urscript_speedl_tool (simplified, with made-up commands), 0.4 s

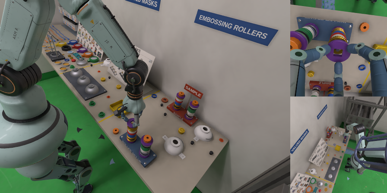R 2 511 426, 1 100 0, -33 0 95, 38, tips 0 -26 146, 24 13 146, -25 14 146. Base. Camera 678, 7 65 76, 99 -11 0

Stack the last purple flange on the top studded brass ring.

speedl(in_tool([0.001, 0.000, 0.044, 0.02, 0.00, 0.00]), a=5)
rq_move(213)
set_thumb([0.000, 0.000, 0.000])
set_index([0.000, 0.000, 0.000])
set_middle([0.000, 0.000, 0.000])
set_base([0.000, 0.000, 0.000])
